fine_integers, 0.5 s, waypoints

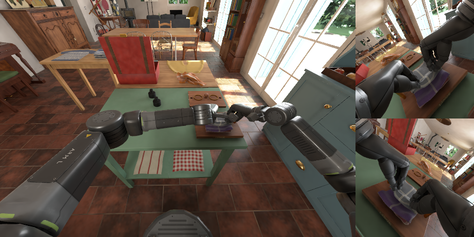R 548 -262 87, 16 28 -95, 91 32 25, 0, tips 14 39 125, 20 51 126, 4 49 126, -13 47 122, -28 49 109. L 548 -188 87, 16 -28 -95, -92 31 -25, 0, tips 15 -39 126, 20 -53 126, 3 -51 127, -13 -47 122, -28 -49 109. Base. Head 0 40. Camera 123 -3 529, 70 0 -71, 0 -100 0
54848,-26176,8732,-17378,-25349,-5066,0,1449,3859,12496,1963,5088,12569,378,4943,12625,-1270,4673,12166,-2795,4896,10905,54786,-18763,8735,17601,-25167,5143,0,1533,-3904,12641,1987,-5350,12649,252,-5148,12733,-1257,-4652,12178,-2797,-4917,10931,0,0,0,-15,6994

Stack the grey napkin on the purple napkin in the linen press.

54184,-26204,8732,-17375,-25330,-5167,8658,1467,-554,12472,2125,9753,12597,407,9894,12574,-1266,9418,12323,-2938,9521,10686,54145,-18741,8768,17654,-25175,5168,7293,1549,-31,12416,2077,-9091,12603,433,-8887,12700,-1298,-8739,12278,-2991,-9141,10878,-9,31,2,114,6897
